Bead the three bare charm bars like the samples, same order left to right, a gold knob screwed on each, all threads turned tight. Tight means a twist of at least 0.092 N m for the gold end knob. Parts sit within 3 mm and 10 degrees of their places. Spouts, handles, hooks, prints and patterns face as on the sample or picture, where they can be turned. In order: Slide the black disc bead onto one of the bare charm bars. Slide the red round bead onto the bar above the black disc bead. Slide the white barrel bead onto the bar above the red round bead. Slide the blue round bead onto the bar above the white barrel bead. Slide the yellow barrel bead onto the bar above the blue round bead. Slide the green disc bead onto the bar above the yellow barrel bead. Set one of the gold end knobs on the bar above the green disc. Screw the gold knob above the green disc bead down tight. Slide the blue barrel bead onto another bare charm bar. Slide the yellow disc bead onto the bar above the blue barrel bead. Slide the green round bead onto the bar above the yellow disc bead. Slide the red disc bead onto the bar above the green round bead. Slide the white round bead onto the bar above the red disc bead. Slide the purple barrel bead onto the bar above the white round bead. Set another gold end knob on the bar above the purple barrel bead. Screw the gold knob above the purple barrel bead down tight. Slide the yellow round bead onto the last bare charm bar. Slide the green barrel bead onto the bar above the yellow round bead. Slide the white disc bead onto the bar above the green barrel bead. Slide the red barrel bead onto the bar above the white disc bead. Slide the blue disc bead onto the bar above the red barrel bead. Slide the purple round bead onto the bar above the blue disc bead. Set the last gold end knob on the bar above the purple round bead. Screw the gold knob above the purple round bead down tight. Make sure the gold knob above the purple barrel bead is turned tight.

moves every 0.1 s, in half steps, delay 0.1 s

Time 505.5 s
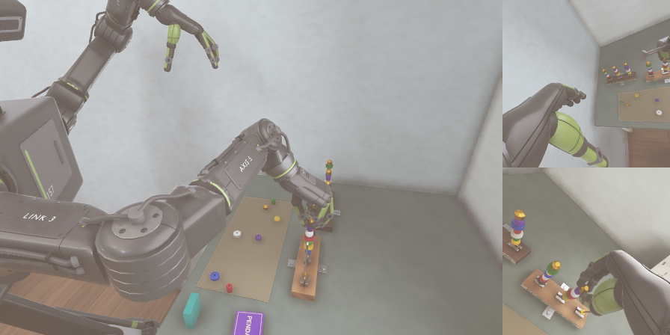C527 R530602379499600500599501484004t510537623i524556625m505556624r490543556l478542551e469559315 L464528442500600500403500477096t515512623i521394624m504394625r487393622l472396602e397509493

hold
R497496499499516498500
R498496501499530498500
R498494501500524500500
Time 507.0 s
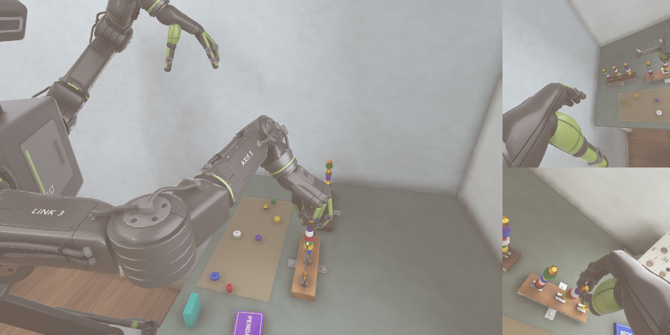C527 R530602379500600500594500466004t510538623i524555624m505557625r490543556l478542551e470559320 L464528442500600500403500477096t515512623i521394624m504394625r487393622l472396602e397509493

Rt510525489m500488493
hold
hold
R497492499500508500500
R497490499500514500500
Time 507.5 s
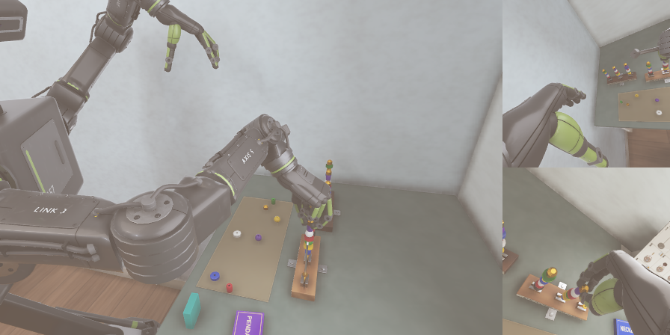C527 R530602379499600500593501463003t510538623i524555624m504557624r490543556l478542551e470559321 L464528442500600500403500477096t515512623i521394624m504394625r487393622l472396602e397509493

R498490501500510500500
R500490500499504498500t508524489m501490495
hold
hold
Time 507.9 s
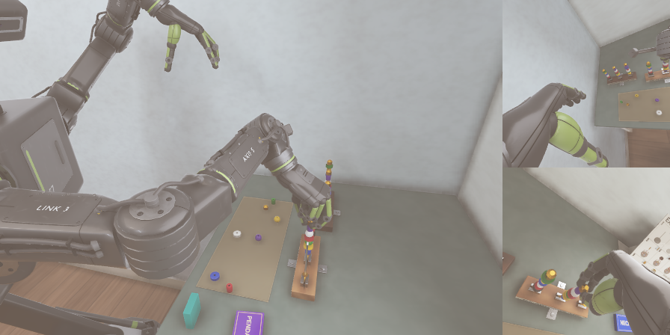C527 R530602379499600500590500457002t509539623i525555624m504556624r490543556l478542551e470559322 L464528442500600500403500477096t515512623i521394624m504394625r487393622l472396602e397509493

Rt508521491m501493497
Rt507516494i498497499m501493496
Rt505496502i498516504m500487484r500499502
Rt502474504i496533503m500482465r500498504l500499501
Rt503458501i493538500m499486456r500498507l501498505
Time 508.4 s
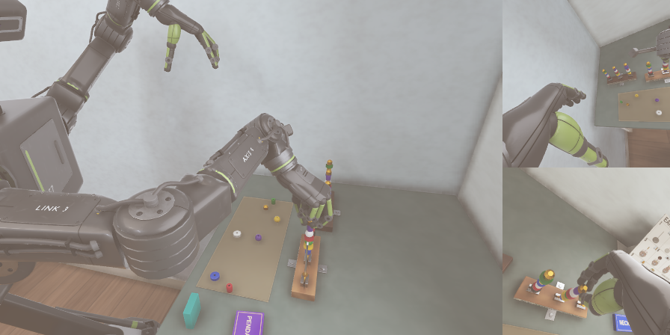C527 R530602378500600499590500457016t512531625i523572628m506552615r490542557l478542551e470559322 L464528441500600500403500477096t515512623i521394624m504394625r487393622l472396602e397509493

Rt503462499i494529497m499493462r500498508l501498507
Rt503476497i494519496m501501486l500499504
Rt502487497i497510497m501500495l500500502
Rm501500497r500500501l500500502
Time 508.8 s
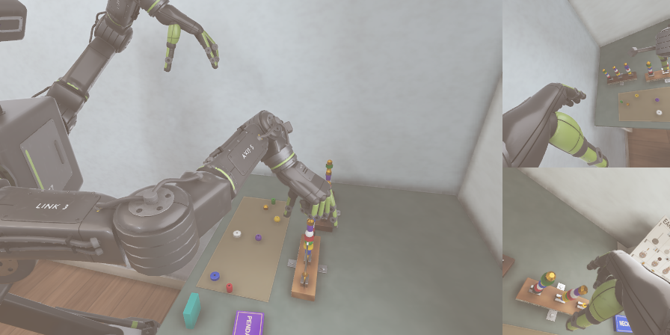C527 R530601379500600500590500457067t515492624i516604624m506542577r490540565l478540557e470559323 L463528442500600500403500477096t515512623i521394624m504394625r487393622l472396602e397509493

Rt500496499r500500501
R497498499t500509501i500495502l501499502e500492500 Le502490506
R497480499t500516501i500489501
R496462501i500489501
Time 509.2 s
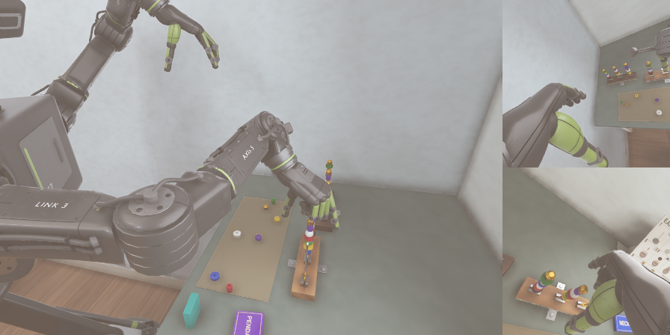C527 R530599379500600500590500457059t515498625i515600625m506543575r490540566l479539560e470557323 L464528442500600500403500477096t515512623i521394624m504394625r487393622l472396602e397508494

R490454514503494501500t500511500i500488500
R487450533504486500500t499513500i499488500
R480466550504480500500t500515500i500487500
R478492560504476500500t500513500i500488500
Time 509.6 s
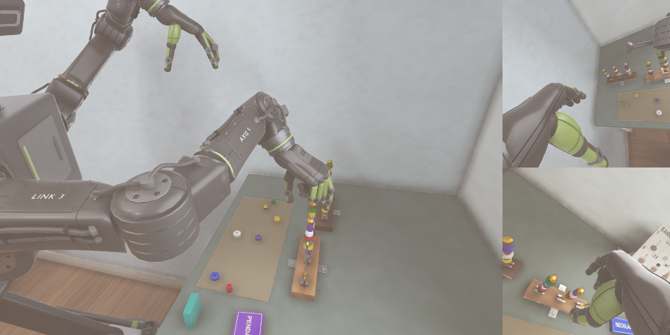C527 R528591386499600502594501466035t515514625i515583625m506543575r490540566l479539560e470554325 L464528442500600500403500477096t515512623i521394624m504394625r487393622l472396602e397508494

R478508562506474500500t500510500i500488500
R481514556506474500500t500508500i500488500e503510514
R482518549506476500500t500505500e500508513
R481520546506476500500t501505499i501493499m500500499r500500499l500500499
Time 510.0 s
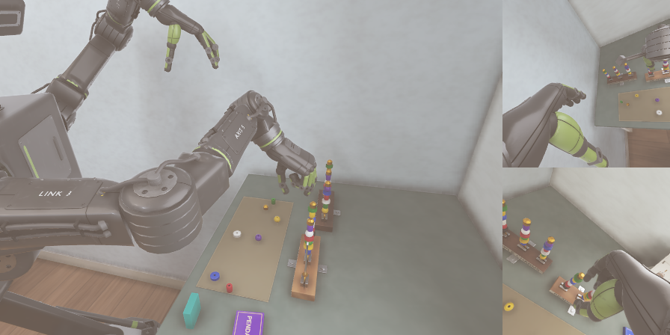C527 R524594399498600506599502484017t515525625i515569625m506543575r490540566l479539560e470556329 L464528442500600500403500477096t515512623i521394624m504394625r487393622l472396602e397508494

R482524543506474500500t500503500i500496500r500501500l500501500
R483526541506474500500t500507498i500493498r500500499l500500499
R485528540506476500500t501516495i502484495m500500497r500500497l500501498
R485532540506476500500t500503499i500497499m500501500r501500500l501500500
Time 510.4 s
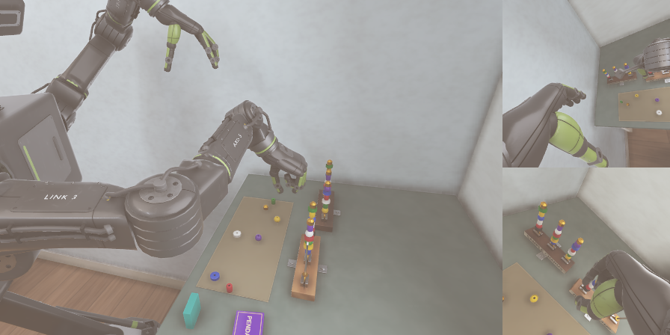C527 R520600408497599510600503503003t515534622i516559623m506543573r490540565l479539558e470560331 L464528442500600500403500477096t515512623i521394624m504394625r487393622l472396602e397508494

R486536537506474500500t501508498i501493498m500500499r500501499l500500499
R487538535506474498500t500495502i499506502m500500502r500500502l500500501
R489544532506476498500t499492503i498508503l500500501
R488550530504476500500i498509503
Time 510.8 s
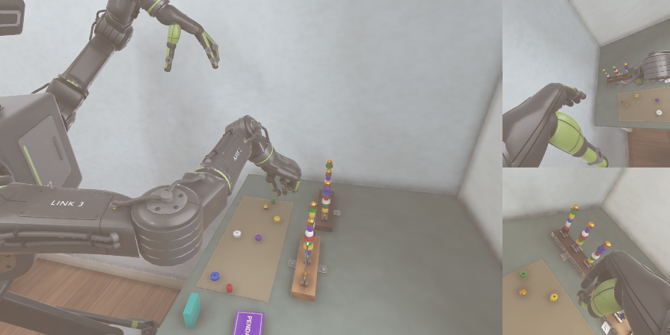C527 R518609417495599513597502522004t516534623i516561624m507543574r490540566l479539559e470566332 L464528442500600500403500477096t515512623i521394624m504394625r487393622l472396602e397508494

R488554526504476500500e496528506
R491556521506480500500i500501500e495528504
R493548511504486500500
R495534504504490499500
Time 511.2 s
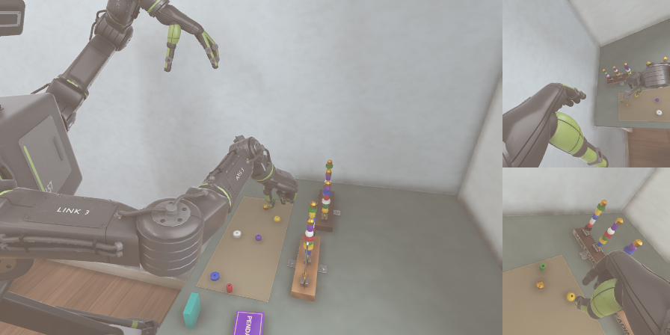C527 R516621422493599515593501537011t515528625i515565625m507543574r490540566l479539559e469572333 L464528442500600500403500477096t515512623i521394624m504394625r487393622l472396602e397508494

R497522499502494499500
R499510498
hold
hold
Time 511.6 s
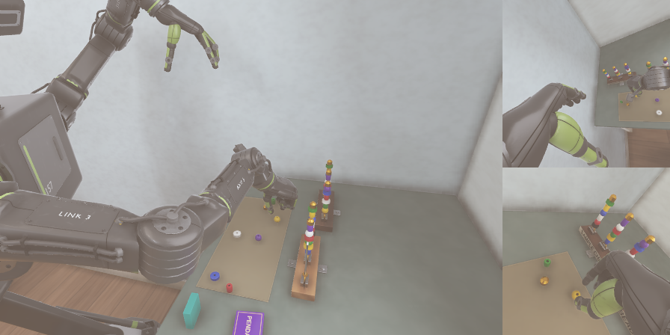C527 R516625422492598516592501539011t515528625i515565625m507543574r490540566l479539559e468574333 L464528442500600500403500477096t515512623i521394624m504394625r487393622l472396602e397508494

hold
hold
R499498498
R499500496
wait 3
R497514499
